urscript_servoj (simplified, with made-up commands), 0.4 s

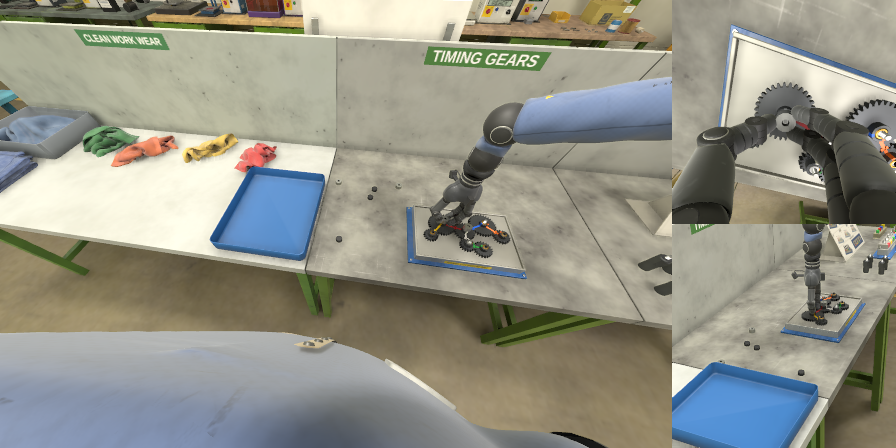R joints 108 32 -127 110 -60 6 -131, 715 -170 74, 0 0 -100, 43 -90 -1, 14, tips 0 -20 176, 15 18 178, -15 15 177. Torso joints 716. Base. Camera 125 20 713, 55 21 -81, 35 -93 -1
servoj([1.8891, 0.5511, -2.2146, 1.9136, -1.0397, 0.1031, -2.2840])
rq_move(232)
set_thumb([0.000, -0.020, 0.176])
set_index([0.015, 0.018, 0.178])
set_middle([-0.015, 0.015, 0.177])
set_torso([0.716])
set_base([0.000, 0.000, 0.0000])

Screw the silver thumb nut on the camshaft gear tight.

servoj([1.8294, 0.5816, -2.1246, 1.9016, -1.1157, 0.0667, -1.5229])
rq_move(255)
set_thumb([0.000, 0.011, 0.160])
set_index([0.015, -0.006, 0.168])
set_middle([-0.015, -0.007, 0.167])
set_torso([0.717])
